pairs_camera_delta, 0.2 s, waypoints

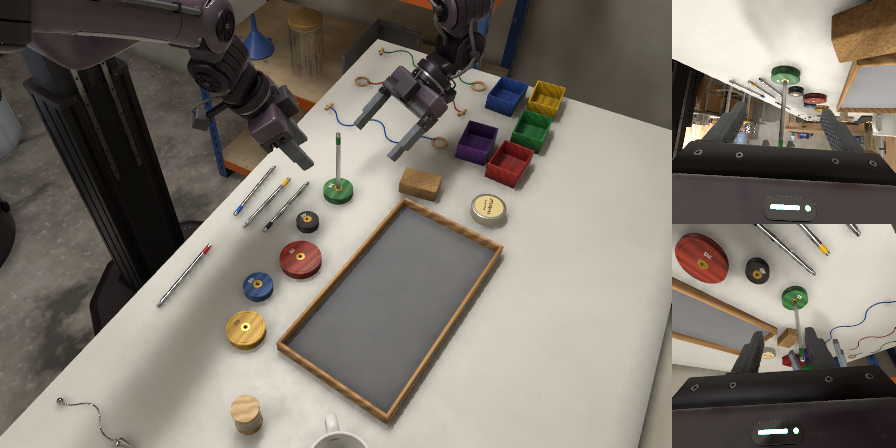R -55 -120 916, 49 47 73, -20 -75 63, 50. L 74 -154 1009, -67 73 18, 56 64 -53, 91. Camera 1571, 0 -64 -77

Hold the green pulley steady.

R: position x=+3 y=-3 z=+22 rotation rx=+0.7 ry=-0.6 rz=-7.1 grip=-2 | L: position x=-2 y=+5 z=+4 rotation rx=+0.0 ry=+0.4 rz=-0.2
